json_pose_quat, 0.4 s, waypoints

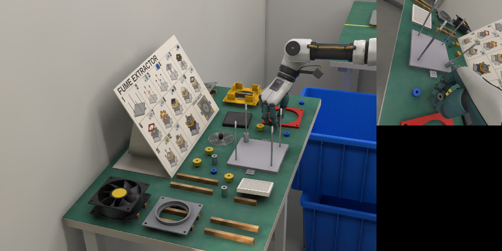R 427 -463 34, 0 0 -100, 71 71 0, 7, tips 14 35 124, 24 55 125, 6 59 125, -10 40 61, -21 39 55. Base. Camera 483 1024 893, 13 -85 -50, -99 -12 -6
{"arm": {"position": [0.427, -0.463, 0.034], "rotation": [0.000, -0.383, -0.924, 0.001], "gripper": 0.007, "thumb": [0.014, 0.035, 0.124], "index": [0.024, 0.055, 0.125], "middle": [0.006, 0.059, 0.125], "ring": [-0.010, 0.040, 0.061], "little": [-0.021, 0.039, 0.055]}, "base": [0.000, 0.000, 0.000]}

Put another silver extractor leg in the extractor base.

{"arm": {"position": [0.427, -0.463, 0.049], "rotation": [0.000, -0.383, -0.924, 0.000], "gripper": 0.000, "thumb": [0.017, 0.046, 0.121], "index": [0.022, 0.049, 0.123], "middle": [0.006, 0.054, 0.123], "ring": [-0.010, 0.040, 0.058], "little": [-0.021, 0.040, 0.053]}}
